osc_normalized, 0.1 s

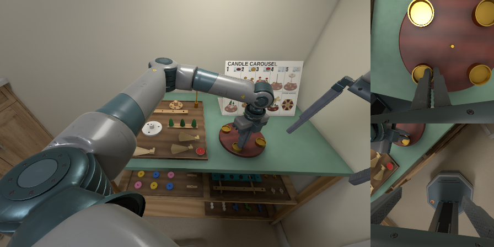R 451 -46 311, -10 25 -96, -20 -95 -22, 128. L 606 136 41, 1 0 -100, 88 -47 1, 6. Base. Head 40 43. Camera 115 53 570, 56 47 -68, 64 -77 0

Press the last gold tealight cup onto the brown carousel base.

[0.000, 0.000, 0.000, 0.000, 0.000, 0.000, -1.00, 0.001, -0.001, 0.017, 0.000, 0.000, 0.000, 1.00, 0.000, 0.000, 0.000, 0.000, 0.000]
